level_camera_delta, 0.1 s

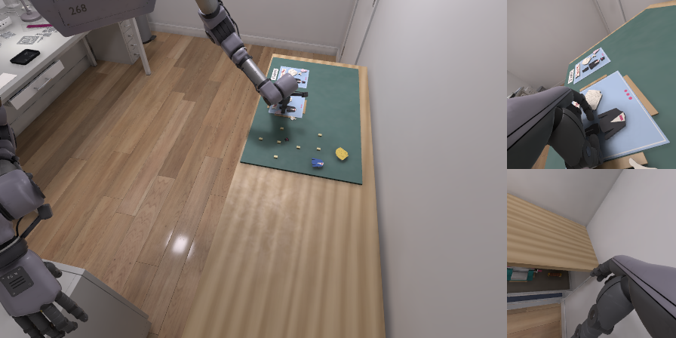R -361 614 141, 0 100 0, 65 0 -76, 96, tips 15 -12 123, 26 105 124, 5 106 125, -16 106 122, -40 102 103. L 155 823 988, 0 100 0, 1 0 -100, 14, tips 16 -26 108, 23 -65 110, 5 -44 71, -11 -41 63, -27 -38 57. Base. Camera 1654, 2 79 61, 100 -3 0

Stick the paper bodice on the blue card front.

R500500500 L500500500500500500499t500499500i500500500m500500503r500500502l500500501 B500500500
